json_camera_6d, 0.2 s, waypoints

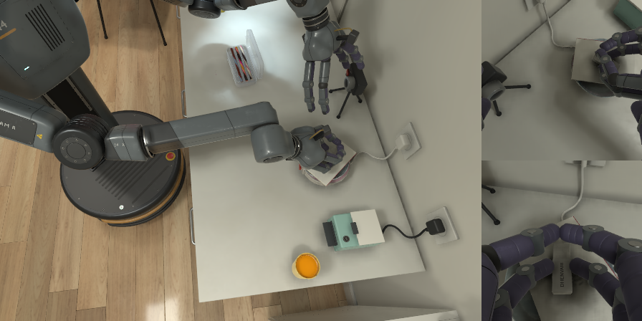R 268 -33 897, 76 1 65, 32 86 -39, 0, tips 22 -10 173, 22 7 172, -22 18 176, -22 -18 175. L 259 -203 837, 44 66 61, -62 71 -33, 151, tips 22 92 173, 22 -92 173, -22 -92 173, -22 92 173. Camera 1664, 1 -41 -91
{"right": {"position": [0.268, -0.033, 0.897], "rotation": [0.569, -0.506, -0.648, 0.325, 0.862, -0.388], "gripper": 0.000, "thumb": [0.022, -0.010, 0.173], "index": [0.022, 0.007, 0.172], "middle": [-0.022, 0.018, 0.176], "ring": [-0.022, -0.018, 0.175]}, "left": {"position": [0.259, -0.203, 0.837], "rotation": [0.655, 0.232, -0.719, -0.617, 0.714, -0.332], "gripper": 0.151, "thumb": [0.022, 0.092, 0.173], "index": [0.022, -0.092, 0.173], "middle": [-0.022, -0.092, 0.173], "ring": [-0.022, 0.092, 0.173]}}

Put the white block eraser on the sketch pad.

{"right": {"position": [0.269, -0.031, 0.901], "rotation": [0.568, -0.504, -0.651, 0.324, 0.864, -0.386], "gripper": 0.000, "thumb": [0.022, -0.007, 0.172], "index": [0.022, 0.002, 0.170], "middle": [-0.022, 0.002, 0.169], "ring": [-0.022, -0.002, 0.169]}, "left": {"position": [0.259, -0.203, 0.836], "rotation": [0.655, 0.233, -0.719, -0.617, 0.713, -0.331], "gripper": 0.151, "thumb": [0.022, 0.093, 0.174], "index": [0.022, -0.093, 0.174], "middle": [-0.022, -0.092, 0.173], "ring": [-0.022, 0.093, 0.173]}}
